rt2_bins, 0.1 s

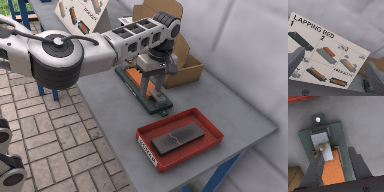R 554 -367 913, -2 1 -100, -100 8 2, 45. L 437 306 1222, 91 -21 -37, -9 -94 32, 110. Camera 174 -745 1335, 52 55 -65, 80 -59 14

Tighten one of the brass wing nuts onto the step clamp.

0 128 124 128 128 128 128 144 128 128 128 128 128 128 0
